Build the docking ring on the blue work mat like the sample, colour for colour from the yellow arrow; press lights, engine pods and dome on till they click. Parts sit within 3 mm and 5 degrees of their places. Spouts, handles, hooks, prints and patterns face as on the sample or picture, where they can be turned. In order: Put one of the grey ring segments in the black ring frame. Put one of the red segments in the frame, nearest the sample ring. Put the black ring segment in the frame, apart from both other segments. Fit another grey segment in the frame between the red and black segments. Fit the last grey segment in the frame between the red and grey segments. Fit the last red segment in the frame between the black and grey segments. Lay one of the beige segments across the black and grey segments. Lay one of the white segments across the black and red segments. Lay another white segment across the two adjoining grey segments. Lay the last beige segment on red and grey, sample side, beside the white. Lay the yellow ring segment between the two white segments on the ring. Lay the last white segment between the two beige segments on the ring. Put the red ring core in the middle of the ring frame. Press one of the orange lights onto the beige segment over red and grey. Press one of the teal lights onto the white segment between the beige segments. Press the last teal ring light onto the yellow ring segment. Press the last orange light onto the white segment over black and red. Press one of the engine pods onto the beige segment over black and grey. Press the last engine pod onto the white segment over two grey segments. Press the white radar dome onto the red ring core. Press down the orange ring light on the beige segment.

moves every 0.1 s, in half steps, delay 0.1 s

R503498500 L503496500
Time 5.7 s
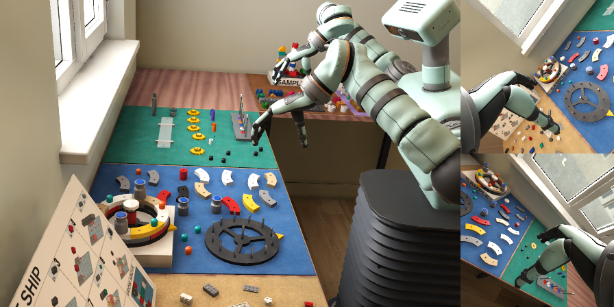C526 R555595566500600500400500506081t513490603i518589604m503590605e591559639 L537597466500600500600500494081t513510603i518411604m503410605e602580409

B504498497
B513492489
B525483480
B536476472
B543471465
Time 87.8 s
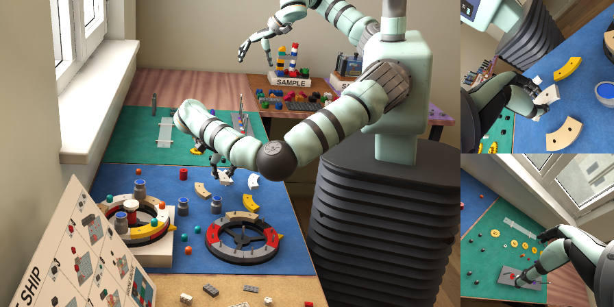C526 R531595618500600500404500526081t513490603i518589604m503590605e584547681 L512656534499600500409499460020t513477604i518444605m503445605e539613479

L558494413500494497500
L557492412499494498500
L559492411499494498500e568480426
L559494411499494498500
L558494413499494498500
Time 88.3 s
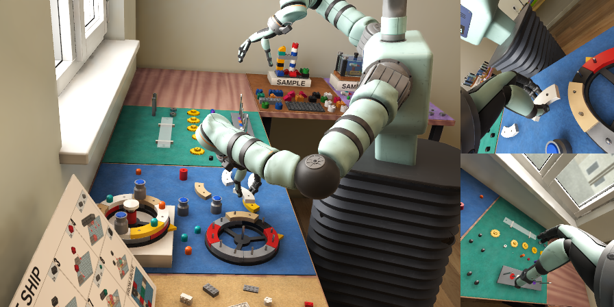C526 R531595618500600500404500526081t513490603i518589604m503590605e584547681 L527654509500600500411500454020t513477604i518444605m503445605e557609455

L556494417499494498500
L551498424499494498500
L536506444
L521512468500498500500
L509510486
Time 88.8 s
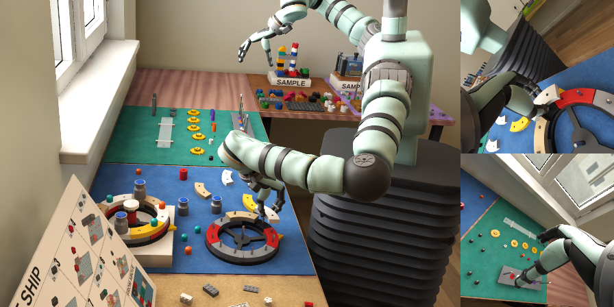C526 R531595618500600500404500527081t513490603i518589604m503590605e584547681 L540655490500600500413500450020t513477604i518444605m503445605e575601441

L505504496
hold
hold
L503496500
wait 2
L501498502501508502500e496510505
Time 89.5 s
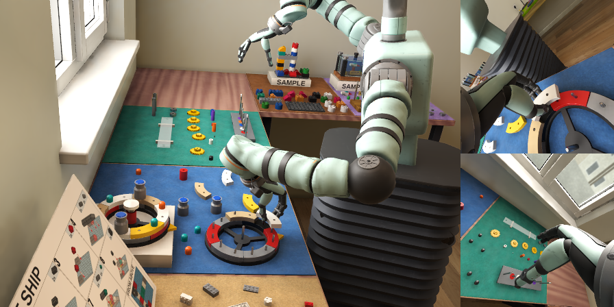C526 R531595618500600500404500526081t513490603i518589604m503590605e584547681 L540656489500600500414500450020t513477604i518444605m503445605e578601440

L500498500501514502500
L500500500
L501502502
L503502500
L503502500501500502500
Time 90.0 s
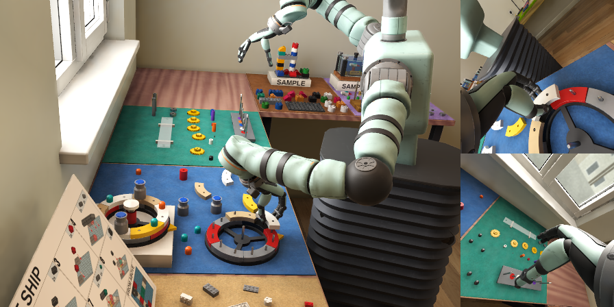C526 R531595618500600500404500527081t513490603i518589604m503590605e584547681 L540657489499600501411500455020t513477604i518444605m503445605e577602441

L503502500
L503504500
hold
hold
hold
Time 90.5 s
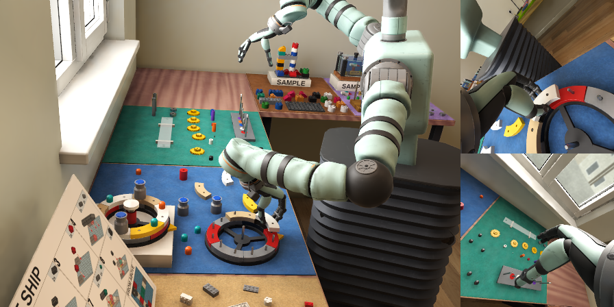C526 R531595618500600500404500527081t513490603i518589604m503590605e584547681 L540659489499600501411500455020t513477604i518444605m503445605e578604441

L501502502
L501506502498500501500
L501506502
L501504502
L503504500
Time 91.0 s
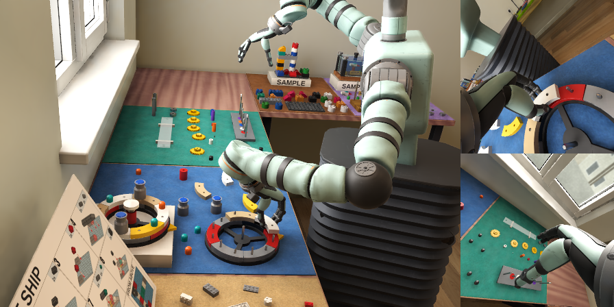C526 R531595618500600500404500527081t513490603i518589604m503590605e584547681 L540661489499600501411499455020t513476604i518444605m503445605e578605442

L503504500
hold
L501498502
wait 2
L503498500
L503500500t500488497i499508498m501506499
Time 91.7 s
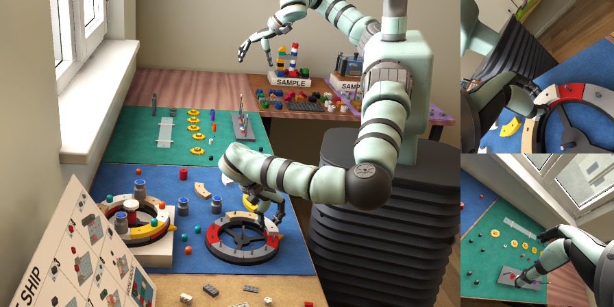C526 R531595618500600500404500527081t513490603i518589604m503590605e584547681 L540662489499600501411499455020t513476604i518444605m503445605e578606442

L503500500t500496499i500503499m500502499
L501500502t500501500i500499500m500499500
Lt500501500i500499500
Lt500501500i500498500m500498500
Lt500502500i500498500m500498500
L503494500t500506500i500494500m500494500
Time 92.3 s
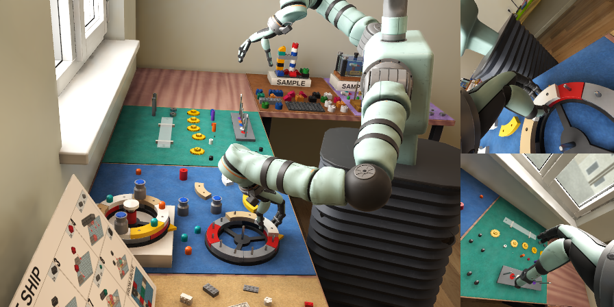C526 R531595618500600500404500527081t513490603i518589604m503590605e584547681 L540663489499600501411499455024t513479605i518442605m503443606e578606442

L504478505500502500500t500506500m500494500
L501462514500504500500i500497500
L498462541500510500500
L494472571500518500500
L493484589500522500500e433528544
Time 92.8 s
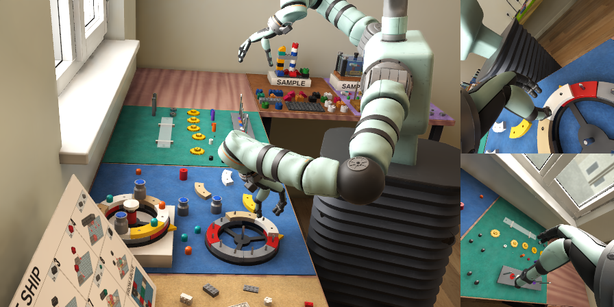C526 R531595618500600500404500527081t513490603i518589604m503590605e584547681 L539656495498600501408499461036t513485605i518437605m503436606e574603443

L493492596500522497500e429538556
L492496597500524497500
L493496596500524500500
L493496596501524502500
L493496596503524500500
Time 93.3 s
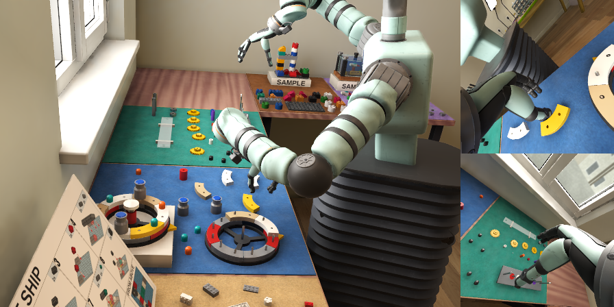C526 R531595618500600500404500527081t513490603i518589604m503590605e584547681 L537655522500600500401500483036t513485605i518437605m503436606e554611458

L492498597502524499500e441522592
L492498595500522500500e446518596
L493504589500522500500e456514593
L495510578500520500500
L498518551501512502500
